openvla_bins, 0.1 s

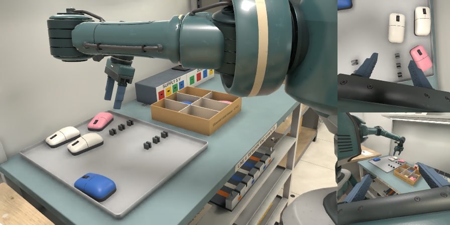R 576 -227 717, -99 12 8, -3 -72 69, 110. L -175 -37 890, -25 93 27, -51 -36 78, 72. Base. Camera 455, -7 -91 -41

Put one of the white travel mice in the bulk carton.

128 128 128 128 128 128 255 114 136 125 123 117 129 166 128 128 128
